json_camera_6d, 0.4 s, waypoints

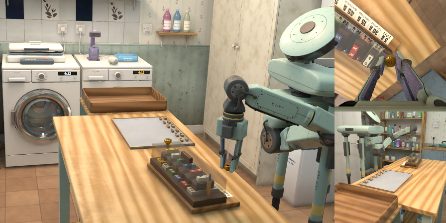R 193 165 1450, -6 96 28, 88 18 -44, 24. Base. Camera 708, 6 -96 -28
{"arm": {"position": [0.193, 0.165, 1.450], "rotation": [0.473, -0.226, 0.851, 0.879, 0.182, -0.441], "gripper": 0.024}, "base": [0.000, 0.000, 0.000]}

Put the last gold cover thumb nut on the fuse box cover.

{"arm": {"position": [0.142, 0.159, 1.431], "rotation": [0.209, -0.262, 0.942, 0.976, 0.108, -0.186], "gripper": 0.016}, "base": [0.000, 0.000, 0.000]}
